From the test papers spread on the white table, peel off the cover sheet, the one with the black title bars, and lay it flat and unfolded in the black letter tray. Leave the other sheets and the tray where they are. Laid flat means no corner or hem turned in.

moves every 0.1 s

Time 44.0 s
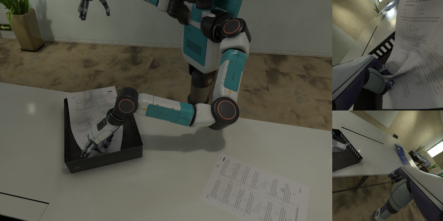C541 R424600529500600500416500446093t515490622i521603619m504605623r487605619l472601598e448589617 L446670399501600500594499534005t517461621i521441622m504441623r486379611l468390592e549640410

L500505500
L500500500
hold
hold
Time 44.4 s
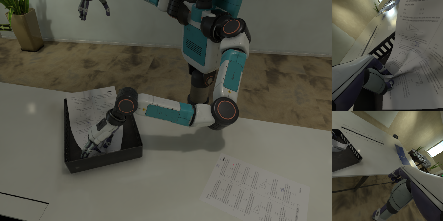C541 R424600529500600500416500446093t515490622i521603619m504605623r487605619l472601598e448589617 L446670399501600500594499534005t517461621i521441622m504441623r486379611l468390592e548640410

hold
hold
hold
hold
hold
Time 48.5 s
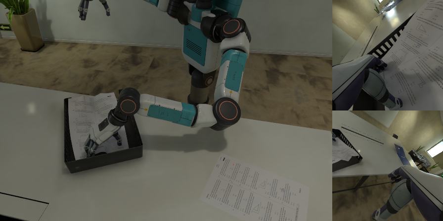C541 R424600529500600500416500446093t515490622i521603619m504605623r487605619l472601598e448589617 L447671399501600500594499534093t516507622i521396619m504396623r487394620l472399599e550640410

L510503500t500501500
L509503500t499502500m500503501
L506503500
Lt499502500m501502501
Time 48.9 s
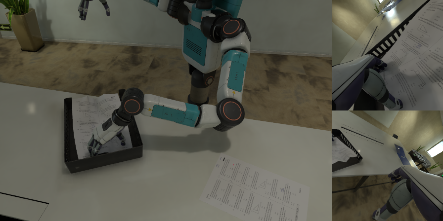C541 R424600529500600500416500446093t515490622i521603619m504605623r487605619l472601598e448589617 L450671399500600500594500534093t515509622i521396619m504396623r487394620l472399599e553640409

hold
Lm500503500
Lt500501500
hold
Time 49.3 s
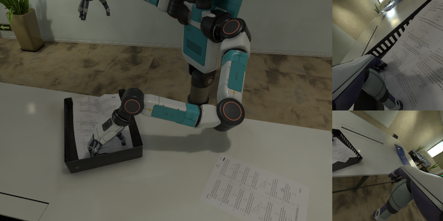C541 R424600529500600500416500446093t515490622i521603619m504605623r487605619l472601598e448589617 L450671399500600500594500534093t515510622i521396619m504396623r487394620l472399599e553640409

L500499500500500500500m500502501
L501494500501500499500
L502487500
L501477500t500499500m500498500
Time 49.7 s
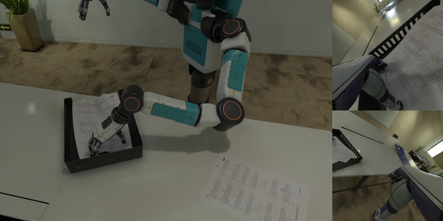C541 R424600529500600500416500446093t515490622i521603619m504605623r487605619l472601598e448589617 L450667399501600501594498534093t515511622i521396619m504398624r487394620l472399599e553639409

L501469500500500499500m500498499
L500477500m500498499
L500491500
Lm500499500
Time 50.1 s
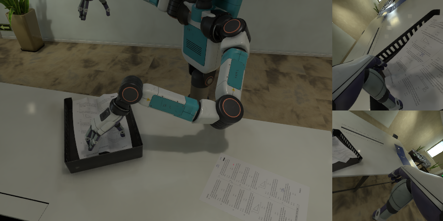C541 R424600529500600500416500446093t515490622i521603619m504605623r487605619l472601598e448589617 L450660399502600501594498534093t515510622i521396619m504395623r487394620l472399599e551636408

hold
L500499500
hold
L500498501t500499500i500501501m500502500r500502500l500501501
L498485507t500495500i500504502m500505500r500505500l500503502
L494471516t500492500i500507502m500508500r500508500l500506503
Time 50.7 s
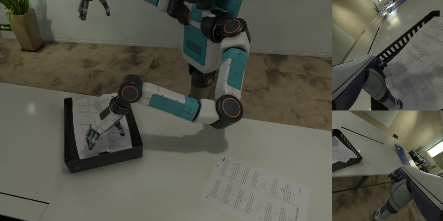C541 R424600529500600500416500446093t515490622i521603619m504605623r487605619l472601598e448589617 L450657400502600501594498534093t515508622i521398619m504397623r487397620l472400599e550635407

L489472527t500490500i500509503m500510500r500510500l500507504
L486483536501501499500t500490500i500510503m500511500r500510500l500508504
L485493541t500489500i500509502m500511500r500510499l500507503
L484498542t500489500i500509501m500511500r500510499l500508503
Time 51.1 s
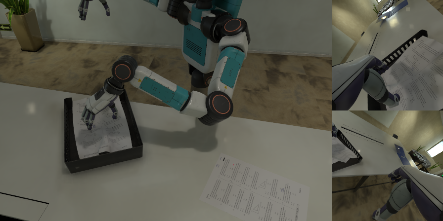C541 R424600529500600500416500446093t515490622i521603619m504605623r487605619l472601598e448589617 L445649415503600502594497533071t515496622i521410623m504410623r488409620l472410604e541633410

L483498542500501500500t500491500i500509501m500511500r500510500l500509503
L484498542t500494500i500510500m500511500r500510500l500510502
L484498542t500495500i500510500m500505500r500505500l501505501
L484499541500501500500t500495500i500508500m500505500r500505500l501503501e476499513
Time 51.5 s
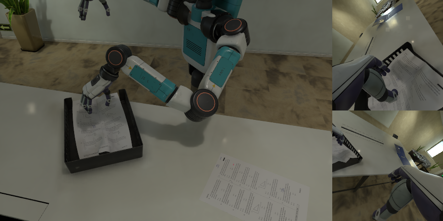C541 R424600529500600500416500446093t515490622i521603619m504605623r487605619l472601598e448589617 L437648433503600502594497533049t515486622i521422623m504422623r488421619l472421607e530635416

L485499538t500494500i500501500m500503500r500504500l500502501
L487499535t500500499i500502500m500501500r500504500l500503501
L490499528500501500500t500495498i500506499m500504499
L492498521t500502500i500502500m500501500
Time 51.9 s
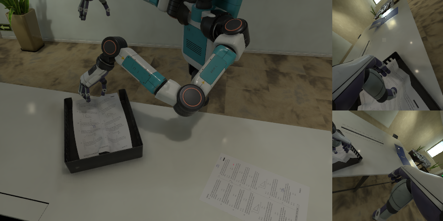C541 R424600529500600500416500446093t515490622i521603619m504605623r487605619l472601598e448589617 L432648448503600501595497532041t515482622i521427623m504425623r488425619l472423607e521634422

L496499512t500499500
Lt500496500i500501500m500501500
Lt500498500i500499500m499500500
Lt500499500
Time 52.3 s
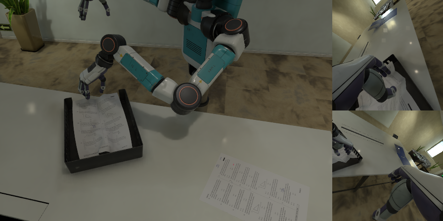C541 R424600529500600500416500446093t515490622i521603619m504605623r487605619l472601598e448589617 L431648451503600501595497531037t515479622i521427623m504427623r488425619l473423607e519634423

Lm500499500
hold
L500503500
L500510500
L500517501500500501500
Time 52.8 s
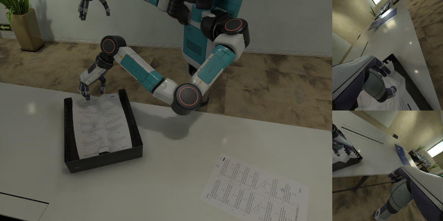C541 R424600529500600500416500446093t515490622i521603619m504605623r487605619l472601598e448589617 L431650451503600501595497531038t515479622i521426623m504426623r488425619l473423607e519636423

L500520501
L500522501
L500523500499501500500
L500523501
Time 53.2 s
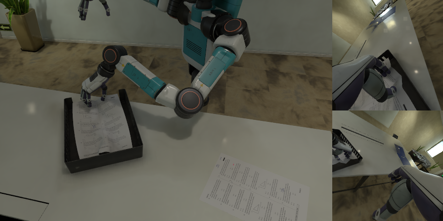C541 R424600529500600500416500446093t515490622i521603619m504605623r487605619l472601598e448589617 L430660452502600501595497531038t515479622i521426623m504426623r488425619l473423607e522641424

L500520501500500501500
L500517501500500501500
L500514500
L500511500
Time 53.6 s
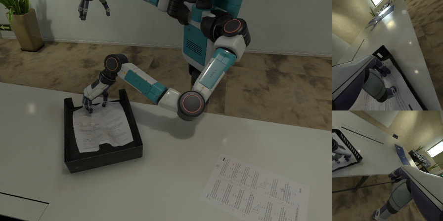C541 R424600529500600500416500446093t515490622i521603619m504605623r487605619l472601598e448589617 L430667452502600501595498530038t515479622i521426623m504426623r488425619l473423607e524644425

L500508500
L500505500
hold
hold
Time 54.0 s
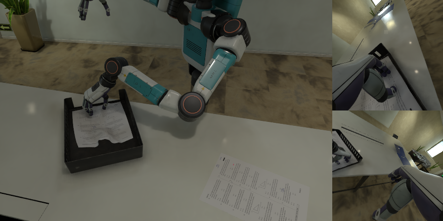C541 R424600529500600500416500446093t515490622i521603619m504605623r487605619l472601598e448589617 L430670452502600501595498530038t515479622i521426623m504426623r488425619l473423607e525645425

hold
hold
L500500500
L500501500
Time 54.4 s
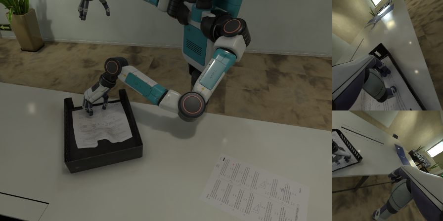C541 R424600529500600500416500446093t515490622i521603619m504605623r487605619l472601598e448589617 L430670452502600501595498530038t515479622i521426623m504426623r488425619l473423607e525645425

L501502500
L501502500
hold
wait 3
Lt500503501i500497500m500497501r500497500l500497500
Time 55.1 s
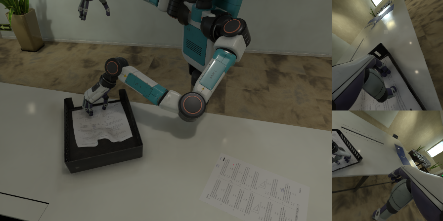C541 R424600529500600500416500446093t515490622i521603619m504605623r487605619l472601598e448589617 L430670452501600500595499530038t515479622i521426623m504426623r488425619l472423607e525646426

L501502500t500506501i500493500m500492501r500494500l500494499
L501503500t500509500i500490500m500487500r500491500l500492498
Lt500513500i500489500m500482500r500489500l500492498
Lt500517499i500489499m500479499r500489500l500492497
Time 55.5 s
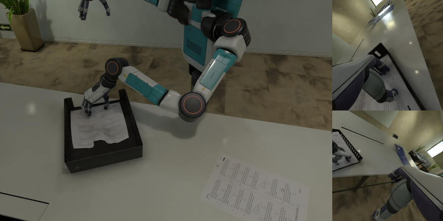C541 R424600529500600500416500446093t515490622i521603619m504605623r487605619l472601598e448589617 L430670452501600500595499530057t515487622i521414623m504415622r488414619l472414605e525646426

Lt500520498i500490498m500477498r500489500l500490496
Lt500523498i500490498m500477498r500491500l499490496
Lt500522497i500490498m500478497r500492500l500492497
L500502500t500516498i500489497m500481497r500491501l500492496
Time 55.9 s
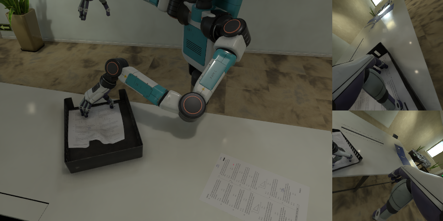C541 R424600529500600500416500446093t515490622i521603619m504605623r487605619l472601598e448589617 L430671452501600500595499530093t515514620i521401621m504388620r487402620l472403601e525646426

L500502500t500502501i500490497r500494501
Lt500495502i500493497m500496499
L501502501i500499500m500508503r500496499
L500503500t500495502i500502501m500513504r500495498
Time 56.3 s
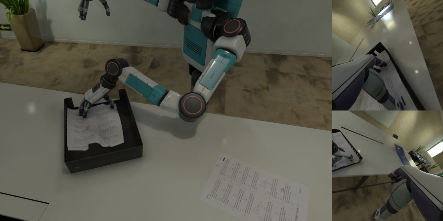C541 R424600529500600500416500446093t515490622i521603619m504605623r487605619l472601598e448589617 L430671452501600500595499530093t515513621i521394618m504384620r487396620l472398598e525646426

L500503500m500512503
Lt500495502m500512503
Lt500494501i500501500m500512503r500499500
Lt501493501m500511503r500501501
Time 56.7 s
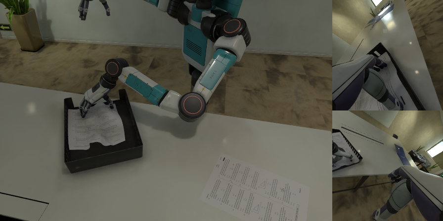C541 R424600529500600500416500446093t515490622i521603619m504605623r487605619l472601598e448589617 L430671452501600500595499530093t515512621i521396619m504391622r487393619l472398598e525646426

Lm500511503
Lt501495501m500511502
Lm500510502r500501500
hold
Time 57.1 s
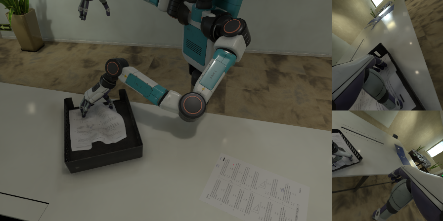C541 R424600529500600500416500446093t515490622i521603619m504605623r487605619l472601598e448589617 L430671452500600500595500530093t515509622i521397619m504395623r487395620l472398598e525646426

Lm500508502
Lm500508502
hold
Lt500498501
hold
L504505500
L507504500t500499501m500507501
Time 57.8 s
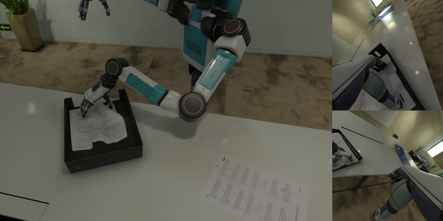C541 R424600529500600500416500446093t515490622i521603619m504605623r487605619l472601598e448589617 L430671452500600500595500530093t515508622i521397619m504396623r487395619l472398598e525646425

L509503501m500506501
L510503501
L510503501t500501500m500505501
L509503501t500501499m500504500
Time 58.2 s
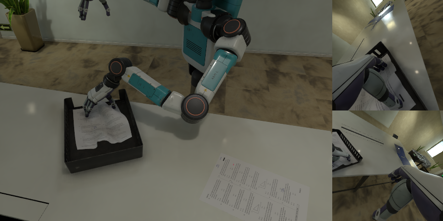C541 R424600529500600500416500446093t515490622i521603619m504605623r487605619l472601598e448589617 L434671452500600500595500530093t515508623i521397619m504397623r487395619l472398598e528647424

L506502500
Lt500501499m500503500
Lm500502501
Lt500501500m499501501
Lm499500501
hold
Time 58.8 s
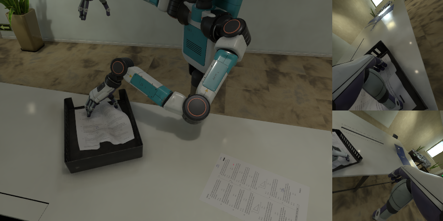C541 R424600529500600500416500446093t515490622i521603619m504605623r487605619l472601598e448589617 L435670452501600500595499530093t515510622i521397619m504398624r487395619l472398598e529647424

Lm500499500
L500499500500500500500
L500493499500500499500m500499500
L501485498m500499500
L502475497501500499500m500498499
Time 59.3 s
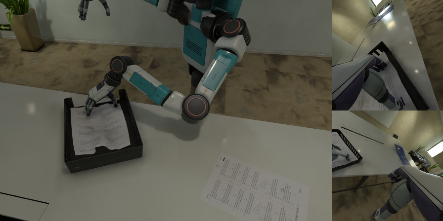C541 R424600529500600500416500446093t515490622i521603619m504605623r487605619l472601598e448589617 L435668452501600500595499530093t515510622i521396619m504396624r487395619l472398598e528646423

L502469496
L501470496
L501474497
L501484498
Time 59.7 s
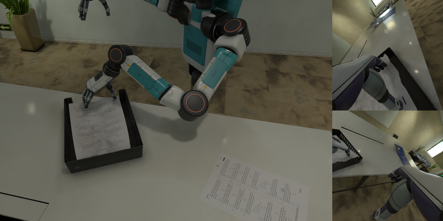C541 R424600529500600500416500446093t515490622i521603619m504605623r487605619l472601598e448589617 L436657450502600501595498530093t515510622i521396619m504395623r487395619l472398598e525640422

L501494500
hold
hold
hold
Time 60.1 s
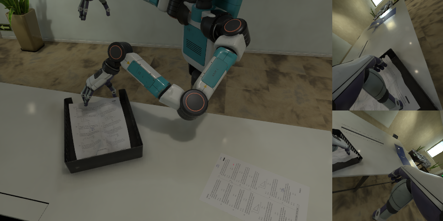C541 R424600529500600500416500446093t515490622i521603619m504605623r487605619l472601598e448589617 L436654450502600501595498530093t515510622i521396619m504395623r487395619l472398598e525640422

hold
hold
L501500499
hold
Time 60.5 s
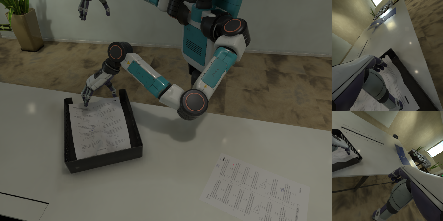C541 R424600529500600500416500446093t515490622i521603619m504605623r487605619l472601598e448589617 L436654450502600501595498530093t515510622i521396619m504395623r487395619l472398598e525640421

hold
hold
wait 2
L502500491t500497500i500503501m500504500r500503500l500502501
L503499481t500493500i500506502m500508500r500507500l500504502
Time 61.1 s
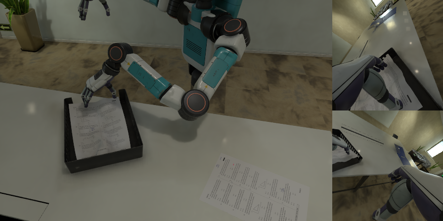C541 R424600529500600500416500446093t515490622i521603619m504605623r487605619l472601598e448589617 L436654449502600501595498530093t515510622i521397619m504396623r487395619l472399599e526640421

L504499475t500490500i500508503m500510500r500510500l500506503
L505499473t500489500i500508502m500511500r500511500l500506503
L505499473t500489500m500511501r500510500
L504498474t500489500i500506501m500511500r500510500l500505502
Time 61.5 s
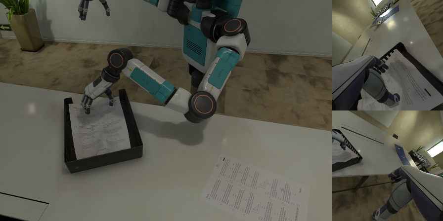C541 R424600529500600500416500446093t515490622i521603619m504605623r487605619l472601598e448589617 L438654436502600501595498530071t515495622i521407622m504411623r488410620l472406602e531639417

L504499474t500490500i500508501m500511500r500511500l500506502
L504500474t500493500i500510501m500511500r500511500l500506502
L505503475t500494500i500511501m500511500r500511500l500504502
L504507478t500495500i500511500m500511500r500511500l500503501
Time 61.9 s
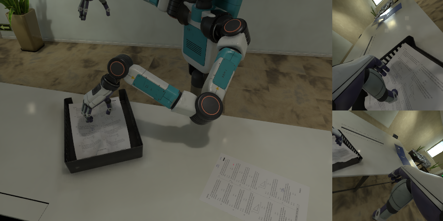C541 R424600529500600500416500446093t515490622i521603619m504605623r487605619l472601598e448589617 L439654426502600501595498530051t515487622i521417623m504423623r488422620l472412605e535638414

L502512487t500495500i500511500m500505500r500505500l500505502e509501496
L501515496t500494500i500511500m500505500r500505500l500507502
L501510500t500493500i500505500r500504500l500507502
Lt500493500i500504500l501508502
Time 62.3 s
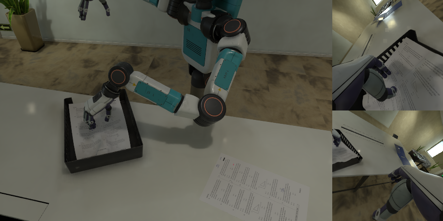C541 R424600529500600500416500446093t515490622i521603619m504605623r487605619l472601598e448589617 L440659422502600501595498530033t515478622i521430623m504431623r488431620l472420607e538639413

Lt500500499i500504499m500502499l501509501
L500500500t501488496i499510498m500505498l500508501
L500501500t500497500i499500500m500501500l500501500
L500505500t500494499i500499500l500501500
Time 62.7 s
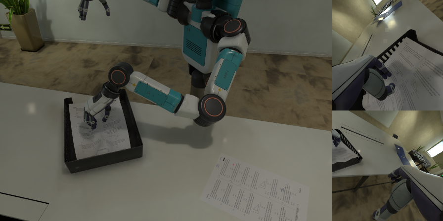C541 R424600529500600500416500446093t515490622i521603619m504605623r487605619l472601598e448589617 L440660422502600501595498530022t516471621i520435622m504434622r488432620l472427608e538639413

L501510500499500500500t501486496i500505499m500503499l500501500
L501514500t499502501i500497501m500499501l500501500
L500515500i500497501l500501500
L500515500t499509503m500497501
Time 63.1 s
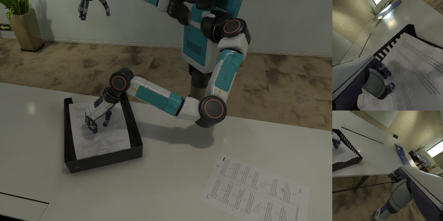C541 R424600529500600500416500446093t515490622i521603619m504605623r487605619l472601598e448589617 L440666422502600500595498530023t515471622i521433623m504433623r488432620l472429608e539641414

L500513500
L500509500
L501507501
hold
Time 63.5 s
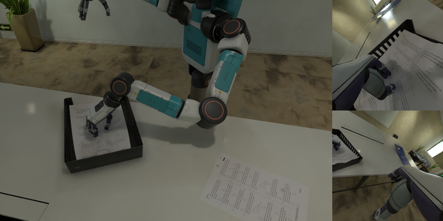C541 R424600529500600500416500446093t515490622i521603619m504605623r487605619l472601598e448589617 L440670422502600500595498530025t515473622i521433623m504432623r488432620l472429608e540643415

hold
hold
hold
hold
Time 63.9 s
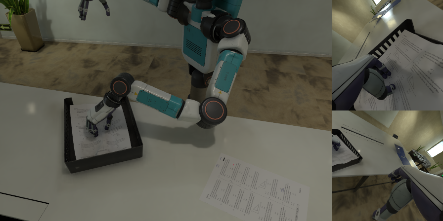C541 R424600529500600500416500446093t515490622i521603619m504605623r487605619l472601598e448589617 L440670422502600500595498530025t515473622i521433623m504432623r488432620l472429608e540643415

L500500500
L500501500
L500502500
L500503500
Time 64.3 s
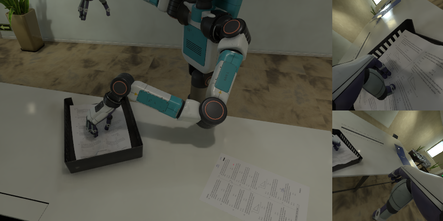C541 R424600529500600500416500446093t515490622i521603619m504605623r487605619l472601598e448589617 L439670422502600500595498530026t515473622i521433623m504433623r488432620l472429608e540643415

L501504500m500499500
L501504500
hold
hold
Lm500499501
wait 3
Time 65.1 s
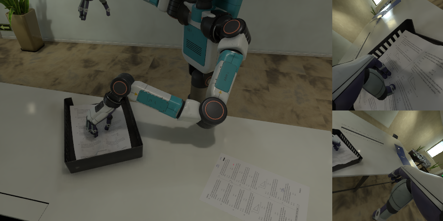C541 R424600529500600500416500446093t515490622i521603619m504605623r487605619l472601598e448589617 L440670422502600500595499530026t515473622i521432623m504433623r488432620l472429608e541643415

L501495499m500498501
L501490498
L501484497m500499500
L502480496m500501500
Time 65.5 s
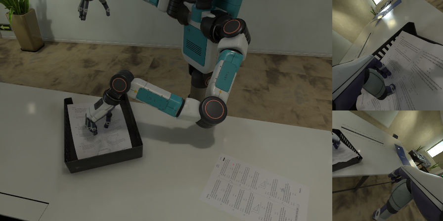C541 R424600529500600500416500446093t515490622i521603619m504605623r487605619l472601598e448589617 L440666421502600500595498530026t515473622i521432623m504431623r488432620l472429608e540642414

L503477493m500501499
L504477488
L506483480
L507488474501500500500
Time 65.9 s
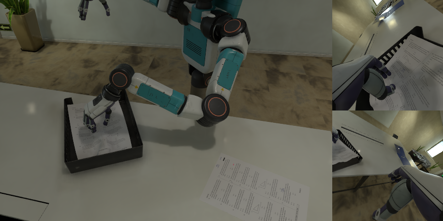C541 R424600529500600500416500446093t515490622i521603619m504605623r487605619l472601598e448589617 L442657414502600500595498530026t515473622i521432623m504432623r488432620l472429608e540637412

L509494470
L509498470
L508504472
L507509476
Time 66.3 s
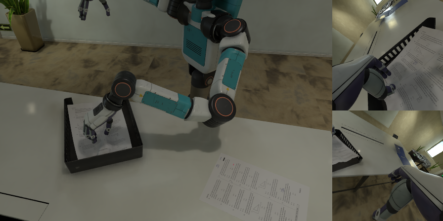C541 R424600529500600500416500446093t515490622i521603619m504605623r487605619l472601598e448589617 L445658402502600501595498530026t515473622i521432623m504432623r488432620l472429608e545635409

L505516484
L503519491
L501519497
L501517500
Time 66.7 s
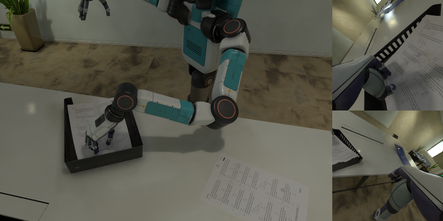C541 R424600529500600500416500446093t515490622i521603619m504605623r487605619l472601598e448589617 L446666398502600501595498530026t515473622i521432623m504432623r488432620l472429608e547638409

L501515501
L500512500
L500509500
L500506500
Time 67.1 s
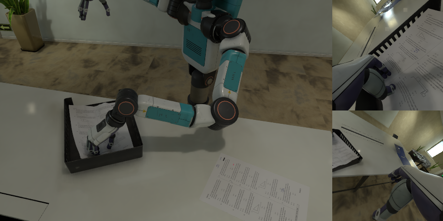C541 R424600529500600500416500446093t515490622i521603619m504605623r487605619l472601598e448589617 L446670398502600501595498530026t515473622i521432623m504432622r488432620l472429608e548640410

L500503501
Lm500499501
hold
hold
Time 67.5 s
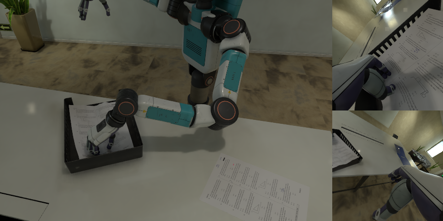C541 R424600529500600500416500446093t515490622i521603619m504605623r487605619l472601598e448589617 L446670398502600501595498530026t515473622i521432623m504433623r488432620l472429608e548640410

hold
L501503500
Lt501499500
Lm500498501
hold
L501504501
hold
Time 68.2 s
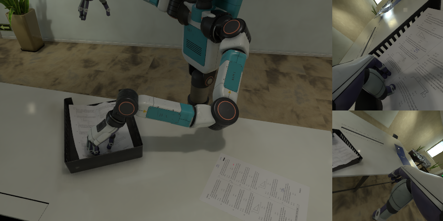C541 R424600529500600500416500446093t515490622i521603619m504605623r487605619l472601598e448589617 L446670398501600500595499530026t515473622i521432623m504432623r488432620l472429608e548640410

hold
Lm500498501
hold
Lm500497501
Lt501499499
L500500500500500500500
L500495500t501503499i500496500m500493501r500496500l500497500
L500489500500500499500t500507500i500493500m500489501r500493500l500493499
L501479500t499511501i500490500m500490500r500490500l500491499
